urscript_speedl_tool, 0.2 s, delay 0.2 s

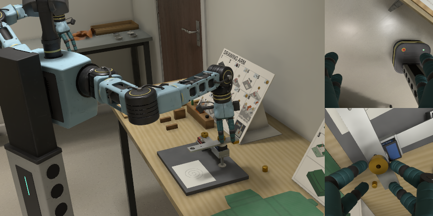R 168 695 1304, 9 100 -1, 8 0 100, 31, tips 19 -24 131, 19 23 131, -19 23 131, -19 -24 131. L -526 540 2043, 0 100 0, 77 0 -64, 112, tips 19 66 131, 19 -66 131, -19 -66 131, -19 66 131. Base. Camera 830, -3 40 91, 100 8 0

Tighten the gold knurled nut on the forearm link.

speedl(in_tool([0.007, 0.036, 0.005, -0.21, -0.04, -2.08]), a=5) # right
rq_move(190) # right
set_thumb([0.000, 0.012, 0.000]) # right
set_index([0.000, -0.018, 0.000]) # right
set_middle([0.000, -0.013, 0.000]) # right
set_ring([0.000, 0.006, -0.001]) # right
speedl(in_tool([0.000, 0.000, 0.000, 0.00, 0.00, 0.00]), a=5) # left
rq_move(0) # left
set_thumb([0.000, 0.000, 0.000]) # left
set_index([0.000, 0.000, 0.000]) # left
set_middle([0.000, 0.000, 0.000]) # left
set_ring([0.000, 0.000, 0.000]) # left
set_base([0.000, 0.000, 0.00])
